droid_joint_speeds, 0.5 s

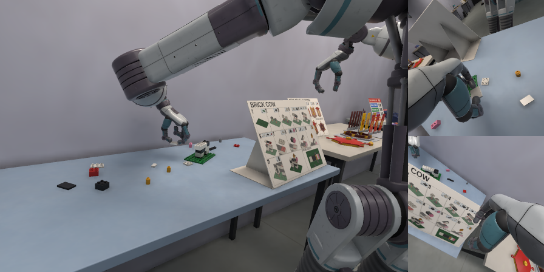R joints 84 56 -69 117 -104 79 -158, 594 -178 381, -17 -14 -98, 78 59 -22, 45, tips 21 26 153, 30 90 155, 5 91 154. L joints 34 58 -29 76 98 -92 -105, 539 512 81, 1 -1 -100, 28 96 -1, 13, tips 24 -34 134, 26 -79 136, 9 -55 79. Torso joints 557. Base. Camera -554 477 394, 97 -8 -24, -6 -99 9

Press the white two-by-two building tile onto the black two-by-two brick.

[0.00, 0.00, 0.00, 0.00, 0.00, 0.00, 0.00, 0.63, 0.000, 0.000, 0.000, 0.000, 0.000, 0.000, 0.000, 0.000, 0.000, 0.42, -0.41, -0.22, -0.13, -0.24, -0.21, 0.07, 1.00, 0.000, 0.000, 0.000, 0.000, 0.000, 0.000, 0.000, 0.000, 0.000, 0.000, 0.000, 0.000, 0.000]
